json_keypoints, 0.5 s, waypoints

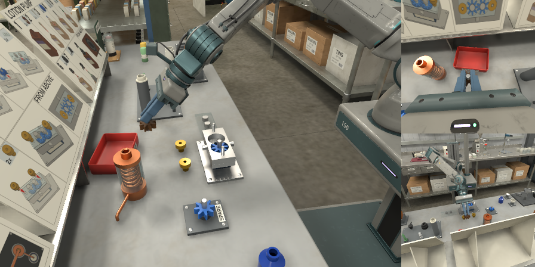R 753 -27 929, 68 4 -73, 5 -100 0, 10. Base. Camera 681 594 1296, -8 -81 -57, -99 13 -4
{"arm": {"points": [670.6, -32.4, 1016.7, 752.0, -12.4, 929.5, 753.6, -42.5, 929.3]}, "base": [0.0, 0.0, 0.000]}

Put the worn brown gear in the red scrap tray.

{"arm": {"points": [757.0, -46.2, 979.9, 839.2, -31.6, 893.1, 840.2, -51.6, 893.0]}}
